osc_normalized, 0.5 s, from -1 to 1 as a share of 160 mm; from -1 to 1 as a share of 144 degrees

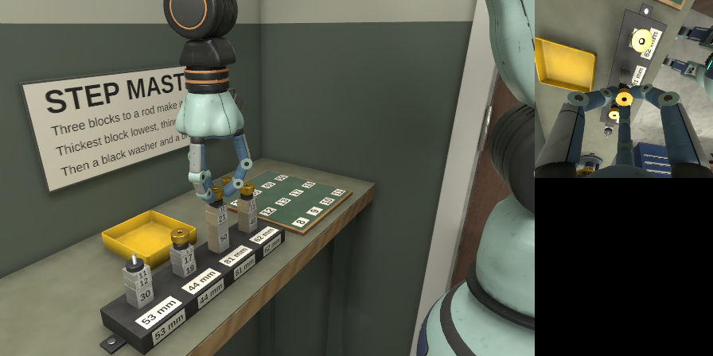R 376 110 124, 0 0 -100, -97 24 0, 19, tips 0 -17 146, 16 9 146, -15 10 145. Base. Camera 12 482 354, 54 -75 -38, -82 -58 -1

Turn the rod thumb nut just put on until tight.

[0.000, -0.001, -0.004, 0.000, 0.000, -0.444, 0.95, 0.000, 0.035, -0.022, -0.039, -0.024, -0.034, 0.040, -0.027, -0.031, 0.000, 0.000, 0.000]
